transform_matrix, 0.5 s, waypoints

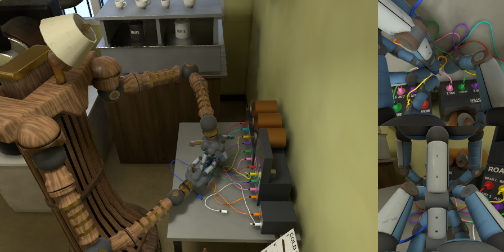R 624 228 130, 40 91 7, 67 -24 -70, 8, tips 0 -19 178, 16 0 178, 2 9 180, -10 0 178. L 637 263 135, 9 20 -98, -91 42 0, 23, tips 0 22 162, 137 0 165, 0 -21 163, -145 0 158. Base. Camera 915 -870 1328, -27 72 -64, 95 31 -5
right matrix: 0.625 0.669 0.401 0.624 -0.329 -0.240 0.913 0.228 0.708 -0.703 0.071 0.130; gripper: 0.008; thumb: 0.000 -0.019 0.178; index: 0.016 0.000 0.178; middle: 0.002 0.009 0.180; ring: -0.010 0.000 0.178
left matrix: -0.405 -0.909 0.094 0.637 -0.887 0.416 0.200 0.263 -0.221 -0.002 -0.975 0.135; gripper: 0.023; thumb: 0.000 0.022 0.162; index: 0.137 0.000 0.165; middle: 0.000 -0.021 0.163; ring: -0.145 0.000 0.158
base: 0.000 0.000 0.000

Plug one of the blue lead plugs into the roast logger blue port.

right matrix: 0.614 0.635 0.469 0.638 -0.367 -0.297 0.882 0.217 0.699 -0.713 0.051 0.133; gripper: 0.000; thumb: 0.000 -0.006 0.171; index: -0.005 0.000 0.165; middle: 0.000 -0.016 0.163; ring: 0.013 0.000 0.164
left matrix: -0.406 -0.910 0.088 0.664 -0.891 0.415 0.184 0.325 -0.204 -0.003 -0.979 0.205; thumb: 0.000 0.021 0.163; index: 0.147 0.000 0.157; ring: -0.146 0.000 0.157
base: 0.000 0.000 -0.001
